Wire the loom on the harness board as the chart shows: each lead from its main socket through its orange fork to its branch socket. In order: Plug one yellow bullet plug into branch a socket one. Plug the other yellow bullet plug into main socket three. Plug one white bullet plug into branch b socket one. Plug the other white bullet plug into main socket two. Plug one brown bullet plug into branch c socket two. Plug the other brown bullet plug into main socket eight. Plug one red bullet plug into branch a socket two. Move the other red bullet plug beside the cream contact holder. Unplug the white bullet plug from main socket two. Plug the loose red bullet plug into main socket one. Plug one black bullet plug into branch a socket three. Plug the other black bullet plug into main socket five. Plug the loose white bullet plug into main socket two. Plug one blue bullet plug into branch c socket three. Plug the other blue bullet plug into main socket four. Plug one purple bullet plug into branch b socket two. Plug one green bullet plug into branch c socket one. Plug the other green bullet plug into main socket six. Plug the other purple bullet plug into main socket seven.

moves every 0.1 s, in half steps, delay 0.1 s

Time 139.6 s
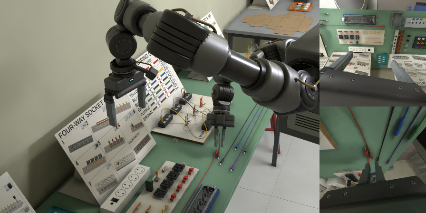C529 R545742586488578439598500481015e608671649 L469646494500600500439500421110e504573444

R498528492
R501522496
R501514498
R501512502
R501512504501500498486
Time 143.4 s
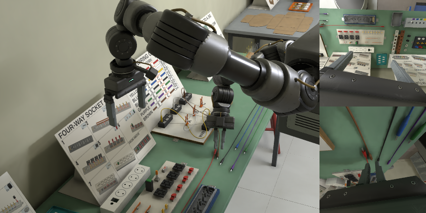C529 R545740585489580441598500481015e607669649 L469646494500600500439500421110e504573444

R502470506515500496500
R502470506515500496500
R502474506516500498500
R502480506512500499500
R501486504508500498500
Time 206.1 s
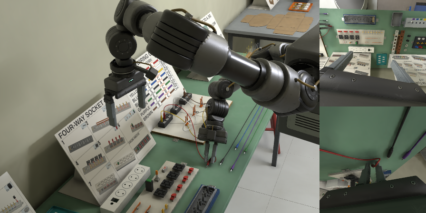C529 R533747570481577439595500469015e597670640 L469646494500600500439500421110e504573444

R503494503
R505486509
R506472515e506478521
R507458519
R507442525501498502500
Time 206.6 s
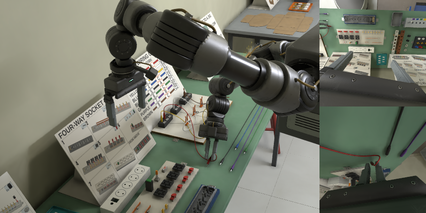C529 R534742573480577439595500469015e599667644 L469646494500600500439500421110e504573444

R508434529505498503500
R509434533509494504500
R511446532514490504500
R510460537519484507500
R510474537524482510500
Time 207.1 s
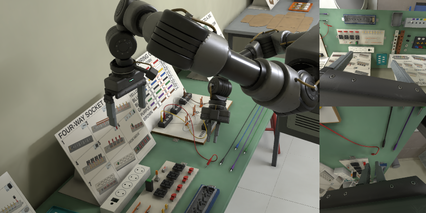C529 R537728581481582445597507476015e600655652 L469646494500600500439500421110e504573444

R511488538529480513500
R511494538531478512500
R510496541531476512500
R510494541531478514500e491458507
R510494541531478514500
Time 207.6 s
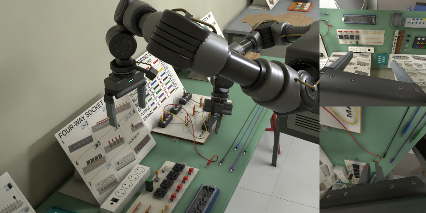C529 R539726591479591465598522499015e599645654 L469646494500600500439500421110e504573444

R510494541533478513500
R509494539532478512500
R509494539531478512500
R507494540531478514500
R508494541531478514500
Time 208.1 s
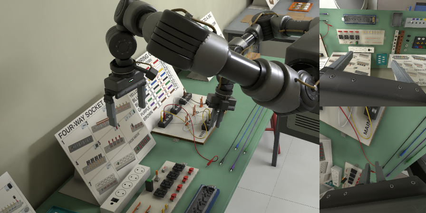C529 R541724602473595486592530525015e598638655 L469646494500600500439500421110e504573444

R508492541531478514500
R507492540531478512500
R507492540533478513500
R507492540533478513500
R507492540531478512500
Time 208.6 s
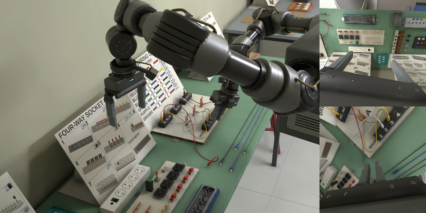C529 R543722612462592507581529551015e599634657 L469646494500600500439500421110e504573444

R507490540531478512500
R507490538531480514500
R507490538531478514500
R507490538531478514500e515496510
R507490538531478514500
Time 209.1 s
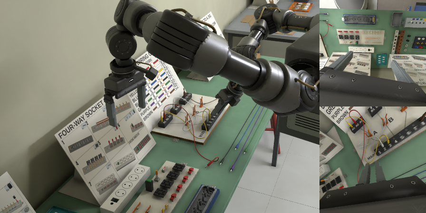C529 R545719622449583522565521573015e602632659 L469646494500600500439500421110e504573444

R507490540531478514500
R507492538531478512500
R506496534529480513500
R504504528526482511500
R501516525522486510500
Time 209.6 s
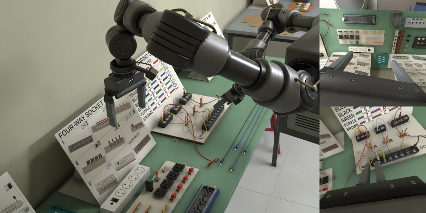C529 R546718631435570531549506587015e613636665 L469646494500600500439500421110e504573444

R496528522515490508500e548532515
R490540517510494505500e538544510
R487550514505496503500e529556500
R486554508e517556493
R483550507499498502500e509550489
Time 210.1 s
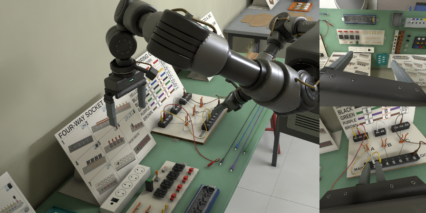C529 R544729636432565534544499590015e621648666 L469646494500600500439500421110e504573444

R483540505e501536489
R483532505
R483524505
R483518507
R487514506
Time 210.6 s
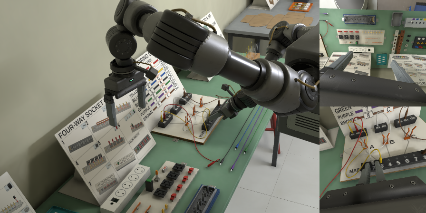C529 R540737638431564533543500590015e620654664 L469646494500600500439500421110e504573444

R491510505
R492506502
R494504502
hold
hold
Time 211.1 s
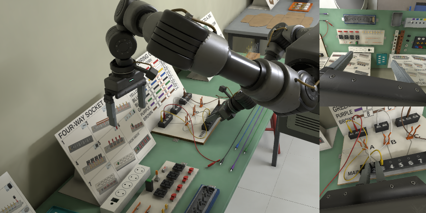C529 R538739638431564533543501590015e619655663 L469646494500600500439500421110e504573444

R500498500500500500485
hold
hold
hold
hold
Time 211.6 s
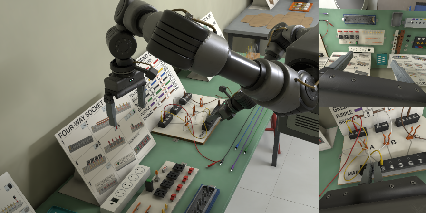C529 R538739638431564533543501590008e619655663 L469646494500600500439500421110e504573444

hold
hold
R500498500
R500494500
R500490500
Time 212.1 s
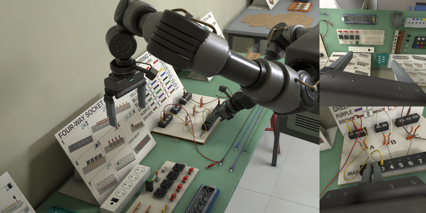C529 R538739638431565533543501590008e619655663 L469646494500600500439500421110e504573444

R500486500
R500482500
R500478500
R500476500
R502480499
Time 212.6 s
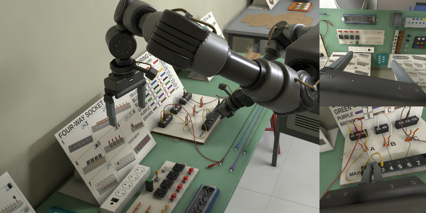C529 R538735638431564533544501590008e620653664 L469646494500600500439500421110e504573444

R501482498
R500480500
R500478500
R502478499
R502486499
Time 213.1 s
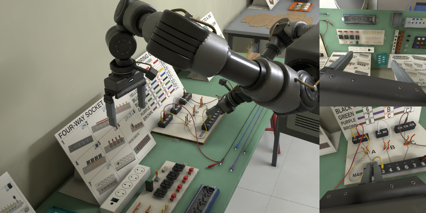C529 R538730638431564533543501590008e622651666 L469646494500600500439500421110e504573444

hold
R500500500
hold
hold
hold
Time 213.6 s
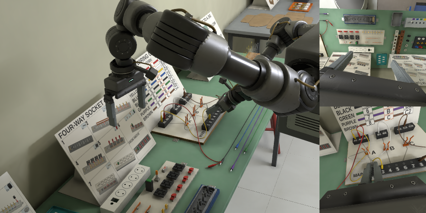C529 R538729638431564533543501590008e622651666 L469646494500600500439500421110e504573444

R501490502
R500478506501498498500
R502466516502496493500
R503456526503492489500
R507448538504490484500
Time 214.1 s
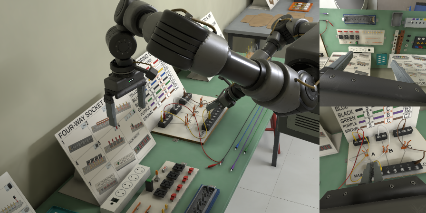C529 R538723641432567532541498591008e624646668 L469646494500600500439500421110e504573444

R510446549504486478500
R513452561507484473500e506422515
R516458570508482469500e505420511
R519466574507482467500
R521474573507480467500
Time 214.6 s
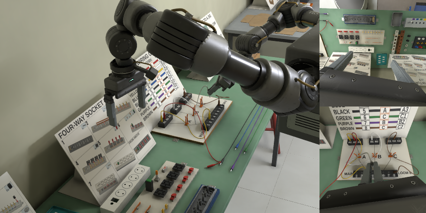C529 R542711657445579527525485596008e627628672 L469646494500600500439500421110e504573444

R522484571507478467500
R524490570509478466500
R527496565509480466500
R528500563509480466500
R531506564507480467500
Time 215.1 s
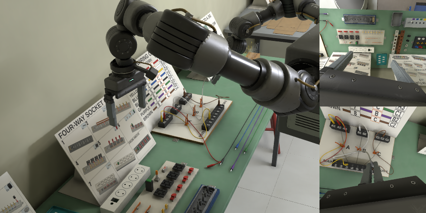C529 R548709674466591524500474597008e626619671 L469646494500600500439500421110e504573444

R531508564507480467500
R533510563507478467500
R533508563509478466500e462482484
R536512560509478466500
R537514558509480466500e465508485
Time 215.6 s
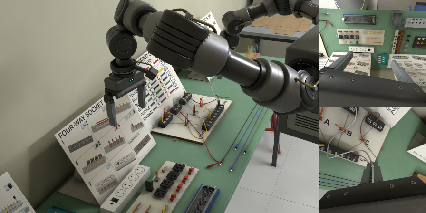C529 R557711690489596526473472592008e618616668 L469646494500600500439500421110e504573444

R544520552509480466500e469522488
R549526548509478466500e476524490
R556532542510478468500e479530492
R559536537510480468500e484536494
R562540534509480466500e481538491
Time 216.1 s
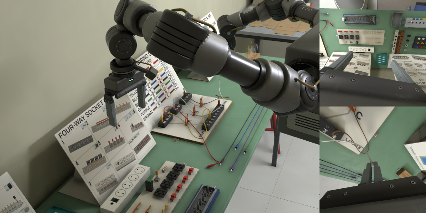C529 R570718702511594533449477583008e612623666 L469646494500600500439500421110e504573444

R562538536507480467500
R560538535507478467500e485540490
R562540534507478467500e489546491
R559540533510480468500
R555540532508482471500
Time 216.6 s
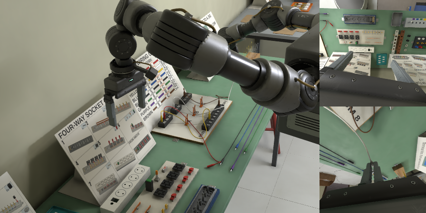C529 R586729711531585543430490570008e608633663 L469646494500600500439500421110e504573444

R545540525507484475500e492552488
R534544517507486479500e494554485
R521546507504490486500e489552482
R511546501502494491500
R501544496501496496500
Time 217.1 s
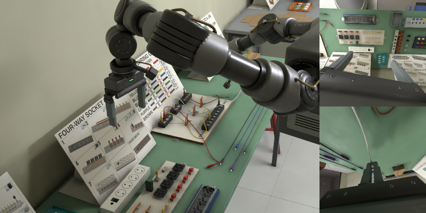C529 R593740715540577550422500562008e605646659 L469646494500600500439500421110e504573444

R496540493e493544481
R494530493
R498524494
R498514499
hold
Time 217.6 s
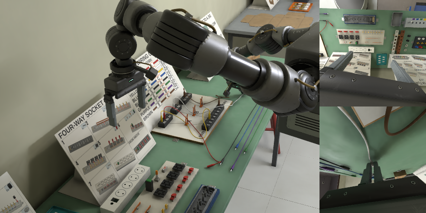C529 R593748714540577551421500561008e604654655 L469646494500600500439500421110e504573444

R500502500
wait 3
R500500500500500500510
R500500500500500500507
hold
hold
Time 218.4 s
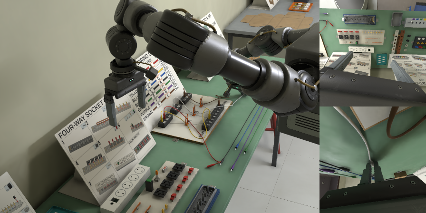C529 R593748714539577551421500561016e603655654 L469646494500600500439500421110e504573444

R500498500
R499494496
R496488495
R493476490
R490464486
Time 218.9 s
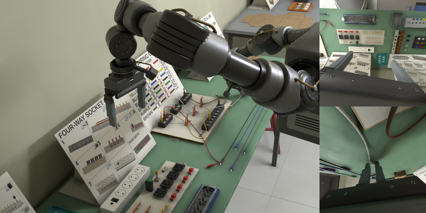C529 R592746713539577551421500561015e604652656 L469646494500600500439500421110e504573444

R487446483
R486432481
R487418483
R490414486
R493424490
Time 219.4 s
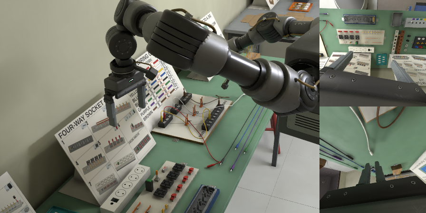C529 R589730709539577551421500561015e606637661 L469646494500600500439500421110e504573444

R496438493
R497456497e499460502
R499472498e494472500
R500486500e493484498
Re496498499
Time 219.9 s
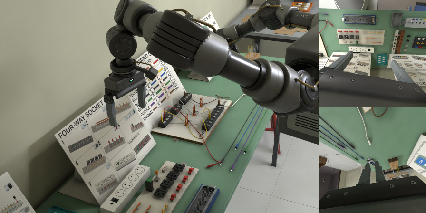C529 R588717707539577551421500561015e606628662 L469646494500600500439500421110e504572444

hold
hold
hold
hold
hold
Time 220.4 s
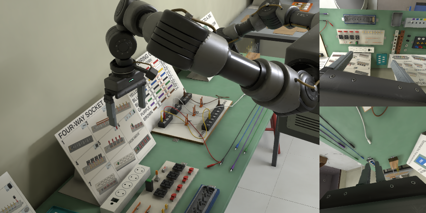C529 R588717708540577551421500561015e606628662 L469646494500600500439500421110e504573444

R493502496502498501500
R475508493504496505500
R452514485507492510500
R430518474511488516500
R407524460513482523500e474522482
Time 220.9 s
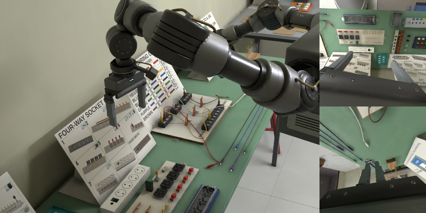C529 R581719705534577555419494558015e603630660 L469646494500600500439500421110e504573444

R386526443515480529500e473528479
R366528426515480537500e469536473
R350526404513478546500e460538464
R338520378512480555500e459540460
R330510349508482564500e458546454
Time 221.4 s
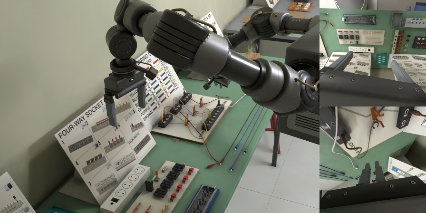C529 R548726687499574567417462541015e594639652 L469646494500600500439500421110e504573444

R330498320499486577500e460552449
R337492280483498592500e465566443
R366496243456518606500e474586439
R409504235421540610500e494600441
R455508255396558603500
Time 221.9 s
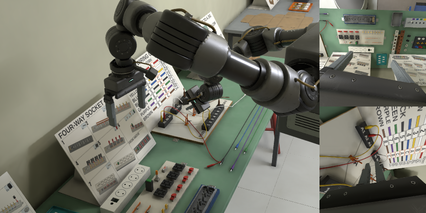C529 R509726633447563557468423555015e586658637 L469646494500600500439500421110e504573444

R487500287381570592500
R507486315374582582500
R521472348370590570500
R531466377369598558500
R539466405371602550500
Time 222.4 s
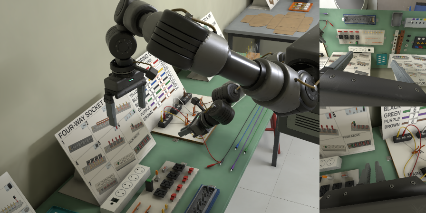C529 R508723584431564534557519580015e595684623 L469646494500600500439500421110e504573444

R547470432376606538500
R551474454383604527500
R555482468389604519500
R558490477399600512500
R558498483410592505500
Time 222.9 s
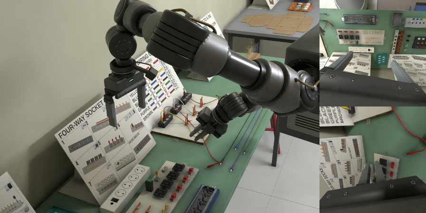C529 R521717570439577521565563458015e608701609 L469646494500600500439500421110e504573444

R554500486421582500500
R549502490430574495500
R543504492442562494500
R538506493454550492500
R529504494465538493500e518510484
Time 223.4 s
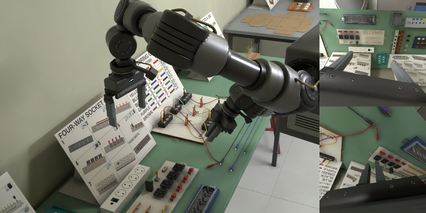C529 R534717567450587505515514402015e618710598 L469646494500600500439500421110e504573444

R517502495478524496500e510506493
R510502497489512499500
R504500499498504499500
hold
hold
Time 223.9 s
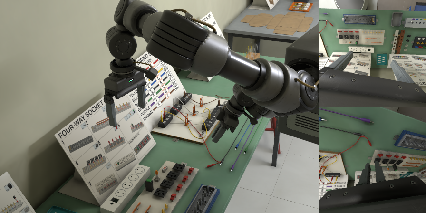C529 R537717566453588500500500400015e619710597 L469646494500600500439500421110e504573444

hold
hold
R500506500
R500512500
R501522502
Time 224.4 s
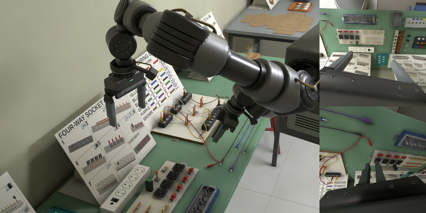C529 R537718566453588500500500400015e620711597 L469646494500600500439500421110e504573444

R501532502
R501540502
R502544499
R500542500
R500536500
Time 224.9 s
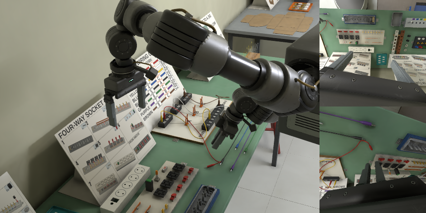C529 R537727566453589500500500400015e625713594 L469646494500600500439500421110e504573444

R501526502
R501518502
hold
hold
hold
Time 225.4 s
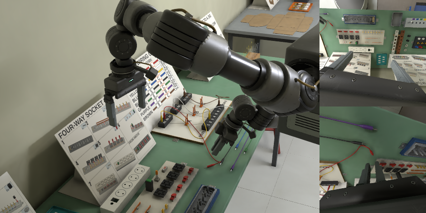C529 R537733566453588500500500400015e628714593 L469646494500600500439500421110e504573444

hold
hold
hold
R495496497501500504500
R486488494502500508500
